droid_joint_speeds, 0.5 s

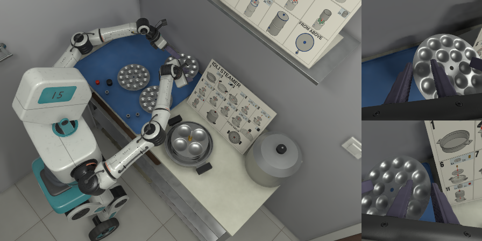R joints 108 1 -102 51 -93 60 71, 716 29 1024, 61 16 -77, -17 -93 -32, 39. L joints 101 29 -91 53 -78 61 20, 738 178 1023, 53 -35 -78, -15 -93 32, 39. Torso joints 290. Base. Camera 55 -707 2394, 31 35 -88, 82 -57 6

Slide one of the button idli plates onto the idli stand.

[0.35, 0.67, 0.01, 0.94, 0.08, 0.13, 0.15, 0.70, 0.37, 0.07, -0.16, 0.74, -0.15, 0.04, 0.87, 0.70, 0.001, 0.000, 0.000, 0.000]
